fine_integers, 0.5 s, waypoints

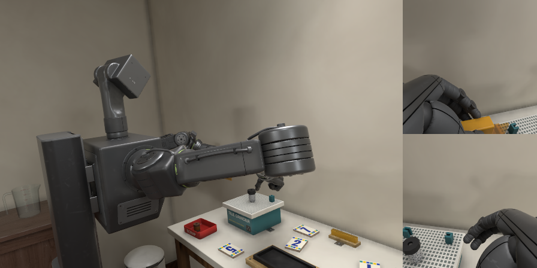R 495 -130 985, 6 64 -77, 99 -15 -4, 44, tips 12 11 104, 20 67 105, 6 68 106, -8 34 55, -18 33 50. L 539 179 1024, 1 -74 -67, -100 0 0, 11, tips 12 -27 104, 20 -51 105, 5 -51 105, -9 -36 47, -18 -35 43. Base. Camera -194 -845 1321, 53 84 -13, 83 -54 -10
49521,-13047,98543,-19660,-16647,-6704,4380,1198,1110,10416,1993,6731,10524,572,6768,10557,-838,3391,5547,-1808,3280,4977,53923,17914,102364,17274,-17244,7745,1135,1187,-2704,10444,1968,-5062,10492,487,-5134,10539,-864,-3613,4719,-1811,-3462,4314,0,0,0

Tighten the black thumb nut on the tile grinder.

49034,-14774,98678,-18055,-17278,-7458,4381,1185,1036,10441,2090,6815,10521,570,6764,10561,-843,3392,5498,-1787,3291,4977,54706,14713,102485,17286,-17247,7734,0,1324,-4128,9932,1826,-4384,10280,464,-4512,10302,-893,-3559,4665,-1778,-3460,4318,-7,5,-1
